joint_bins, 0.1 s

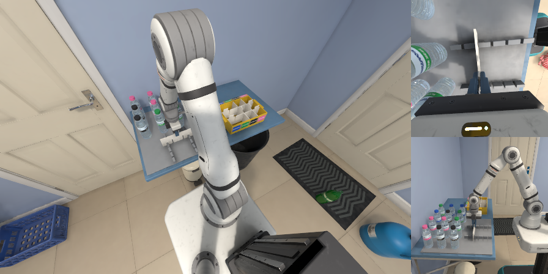R joints -1 24 123 0 33 95, 493 9 79, 1 0 -100, -100 7 -1, 4. Torso joints 529. Base. Camera -12 113 692, 52 -30 -80, -50 -86 0

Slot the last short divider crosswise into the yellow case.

128 122 127 128 134 128 0 128 128 128 128
